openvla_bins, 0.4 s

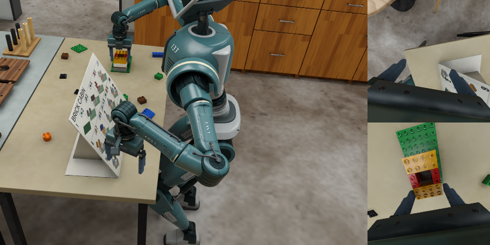R -314 -314 1832, -9 76 64, 100 6 8, 70. L -193 133 1217, -9 76 64, -90 -34 27, 110. Base. Camera 1802, 10 -76 -64

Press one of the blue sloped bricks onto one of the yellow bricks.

128 124 125 128 129 128 163 128 128 128 128 128 128 255 128 128 128
